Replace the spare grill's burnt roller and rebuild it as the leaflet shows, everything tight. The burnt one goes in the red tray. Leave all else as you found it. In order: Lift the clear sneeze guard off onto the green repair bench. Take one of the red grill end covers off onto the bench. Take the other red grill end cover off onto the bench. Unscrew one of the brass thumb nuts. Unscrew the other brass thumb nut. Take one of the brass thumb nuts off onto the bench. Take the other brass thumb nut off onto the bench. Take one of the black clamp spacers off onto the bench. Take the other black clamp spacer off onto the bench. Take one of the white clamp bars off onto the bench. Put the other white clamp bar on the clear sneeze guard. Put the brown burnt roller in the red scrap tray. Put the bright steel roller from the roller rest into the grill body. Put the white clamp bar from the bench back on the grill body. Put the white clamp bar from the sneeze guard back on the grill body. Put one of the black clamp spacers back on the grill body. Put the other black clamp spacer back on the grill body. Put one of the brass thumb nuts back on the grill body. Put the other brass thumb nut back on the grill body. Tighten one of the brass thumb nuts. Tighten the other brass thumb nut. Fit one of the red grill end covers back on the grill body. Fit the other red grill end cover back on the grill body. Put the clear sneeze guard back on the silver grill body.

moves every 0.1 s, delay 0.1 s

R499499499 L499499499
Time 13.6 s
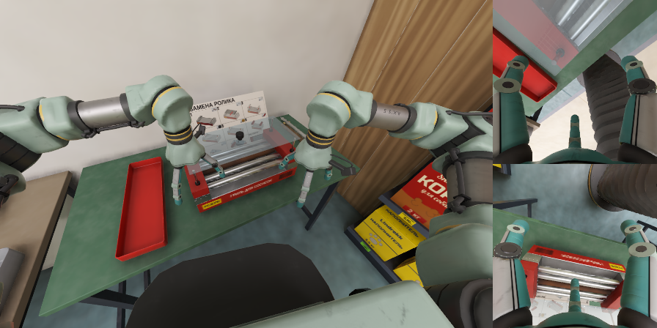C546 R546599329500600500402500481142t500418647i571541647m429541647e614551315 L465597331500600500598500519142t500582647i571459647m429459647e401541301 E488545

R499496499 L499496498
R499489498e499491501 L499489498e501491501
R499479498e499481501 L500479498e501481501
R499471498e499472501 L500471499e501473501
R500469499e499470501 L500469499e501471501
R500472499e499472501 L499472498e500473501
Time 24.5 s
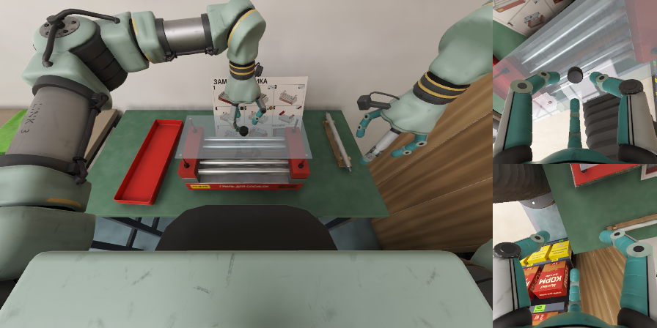C558 R583583314500600499572501570086t500449647i544525647m456525647e639531272 L501594350500600500600500498053t500535647i530483647m470483647e434536327 E500557

L499521499
L499515498
L499508498
hold
hold
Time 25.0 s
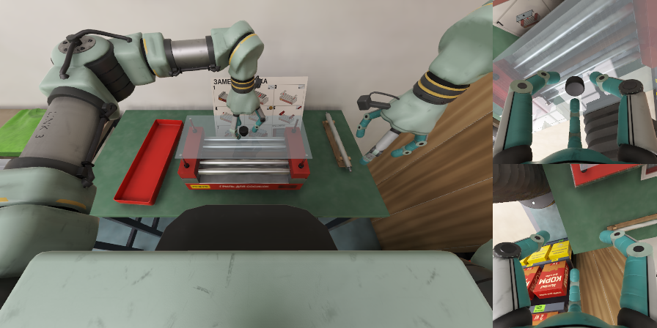C558 R583583314500600499572501570086t500449647i544525647m456525647e639531272 L501602350500600499600500498053t500535647i530483647m470483647e434542328 E500557

Lt500495500i496502500m504502500
Lt500494500
Lt500494500i495503500m504503500
Lt500494500i496503500m504503500
Lt500494500i496503500m504503500
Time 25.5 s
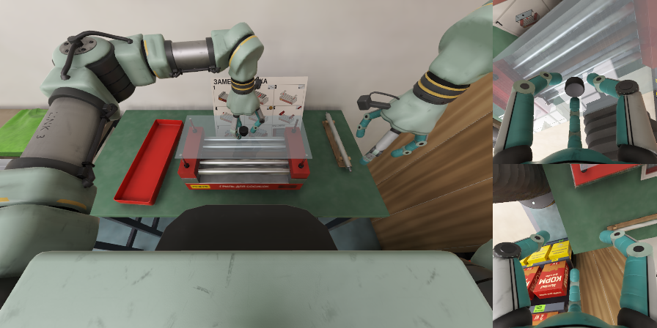C558 R583583314500600499572501570086t500449647i544525647m456525647e639531272 L501603350500600499600500498044t500529647i526485647m473485647e434542328 E500557

Lt500494500i495503500m505502500
Lt500494500i495502500m505502500
Lt500494500i495502500m505502500
Lt500497500i495503500m504503500
Lt500500499i495503500m505503500
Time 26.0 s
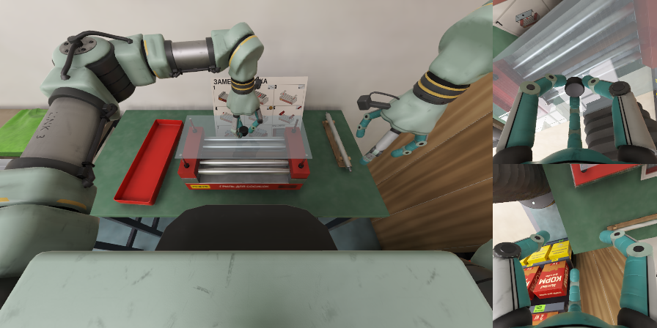C558 R583583314500600499572501570086t500449647i544525647m456525647e639531272 L501603350500600499600500498029t500521647i520488647m480488647e434542328 E500557

L498499499t500491496i491505496m509506496
Lt500476488i474515483m526515483
Lt500464477i462522466m539522466
Lt500462474i459523461m541524461
hold
Lt500464475
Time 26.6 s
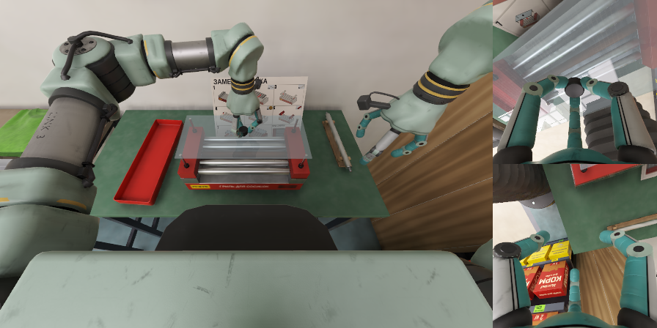C558 R583583314500600499572501570086t500449647i544525647m456525647e639531272 L501603350500600499600500498023t500518646i517490646m482489646e434543328 E500557

Li461524462
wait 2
L499491498
L499482499
L499464499
L499449499e503470496
L499432498e506460494
L496427497500499500500e504456491
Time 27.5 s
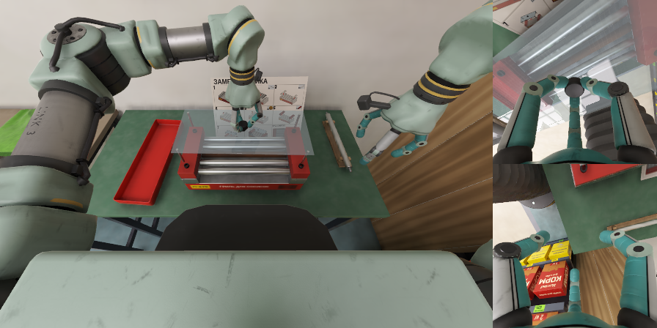C558 R583583314500600499572501570086t500449647i544525647m456525647e639531271 L501594350500600499600500499023t500518646i517490646m482489646e434537327 E500557

L479437497500494500500
L459455498500488500500
L438475499500482500500
L426488499500479500500
L421495499500478500500
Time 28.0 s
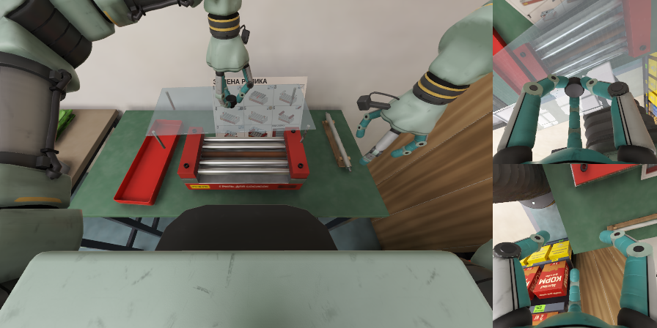C558 R583583314499600499572501569086t500449647i544525647m456525647e638531272 L490572351501600500600500509023t500518646i517490646m482489646e425523322 E500557

L421497498500477500500
L422497498500477500500
L422497498500477501500
L421497498500477501500
L421497498500477501500
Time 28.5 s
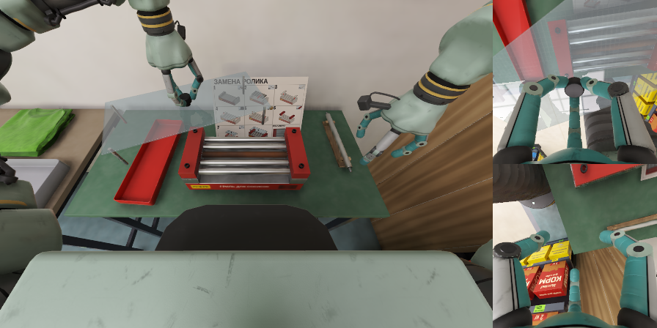C558 R583583314500600499572501570086t500449647i544525647m456525647e639531271 L458571351501600500591499541023t500518646i517490646m482489646e401524311 E500557

L421498498500477500500
L421497498500477500500
L421497498500477500500
L421497498500477500500
L422497498500477501500
